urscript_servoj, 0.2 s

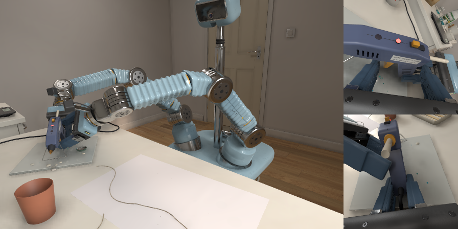R joints -5 38 -15 60 46 66 95, 707 -148 782, 39 73 -56, 88 -47 0, 24. L joints -21 45 -1 62 39 36 154, 714 -102 805, 47 -75 -46, -47 -65 59, 78. Torso joints 250. Camera 912 575 1033, -68 -68 -28, -70 72 -4
servoj([-0.0911, 0.6715, -0.2666, 1.0431, 0.8084, 1.1509, 1.6557]) # right
rq_move(189) # right
servoj([-0.3697, 0.7839, -0.0260, 1.0831, 0.6725, 0.6350, 2.6893]) # left
rq_move(45) # left
set_torso([0.250])

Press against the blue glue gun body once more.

servoj([-0.0897, 0.6701, -0.2648, 1.0458, 0.8115, 1.1495, 1.6528]) # right
rq_move(254) # right
servoj([-0.3661, 0.7688, -0.0253, 1.0994, 0.6731, 0.6352, 2.6851]) # left
